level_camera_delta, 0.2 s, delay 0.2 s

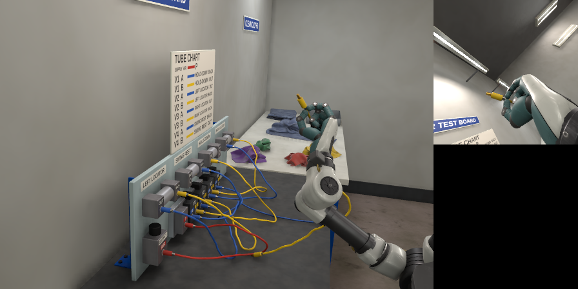R 225 164 963, -53 -46 72, 79 -58 21, 0, tips 15 44 106, 18 60 108, 7 45 63, -10 43 57, -22 41 52. Base. Camera 1510, 1 26 96, 100 -3 0

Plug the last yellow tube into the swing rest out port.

R510407444532494502501t506523481i506476482m500500501r500500500l500500500 B500500500
